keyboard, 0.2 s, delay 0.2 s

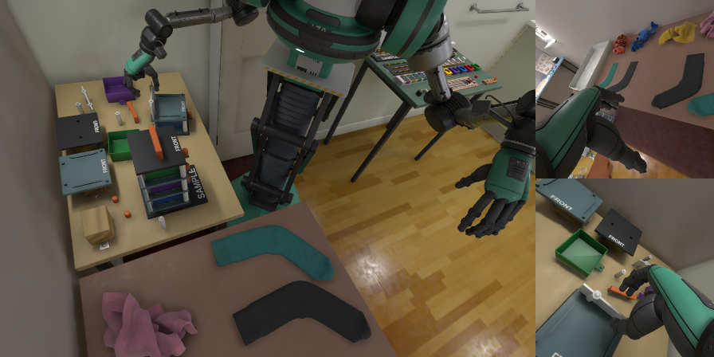R -299 652 792, 17 98 5, -92 17 -35, 46, tips 15 16 125, 24 78 125, 6 77 125, -10 40 63, -22 40 57. L 504 431 299, 0 100 0, 32 0 95, 96, tips 15 12 123, 21 -106 124, 4 -106 126, -13 -107 122, -28 -104 102. Base. Camera 1599, 15 80 58, 98 -18 0

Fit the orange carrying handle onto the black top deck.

R> a27 f23 w8 k2 q4 j4 ring 0 0 1
